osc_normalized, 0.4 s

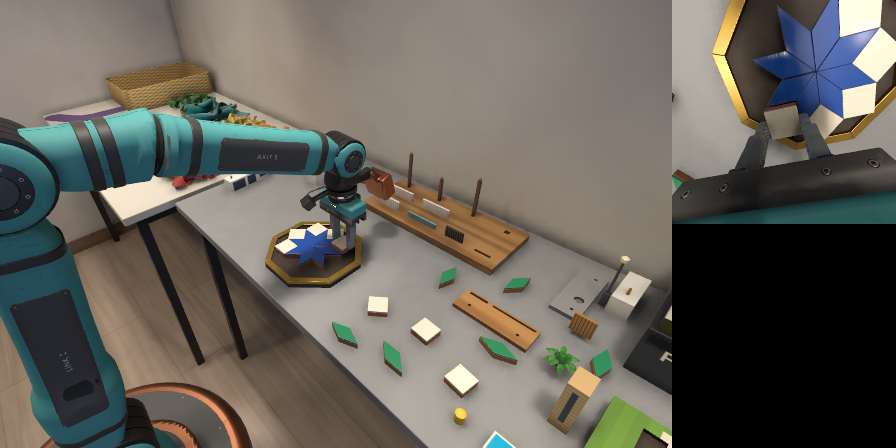R 634 186 52, -1 0 -100, -36 93 1, 40. Base. Camera 387 -508 637, 25 77 -59, 94 -35 -5

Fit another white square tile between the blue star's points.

[-0.010, 0.005, -0.051, 0.003, -0.010, 0.014, 0.33, 0.000, 0.000, 0.000]
